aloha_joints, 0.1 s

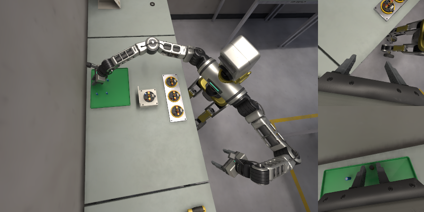R joints 101 48 -116 45 -91 48 31, 657 -544 43, 55 -30 -78, -49 -87 -1, 30. L joints 122 74 -96 100 -55 99 -55, 379 306 177, 0 -42 -91, -100 -1 0, 84. Torso joints 297. Base. Camera 700 60 953, -29 -21 -93, -77 63 10
[2.129, 1.292, -1.678, 1.752, -0.952, 1.730, -0.960, 0.76, 1.766, 0.843, -2.019, 0.786, -1.595, 0.839, 0.549, 0.28, 0.297, 0.000, 0.000, 0.000]

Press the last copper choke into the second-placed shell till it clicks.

[2.129, 1.292, -1.678, 1.753, -0.952, 1.730, -0.960, 0.76, 1.731, 0.821, -2.007, 0.739, -1.577, 0.820, 0.527, 0.28, 0.297, 0.000, 0.000, 0.000]
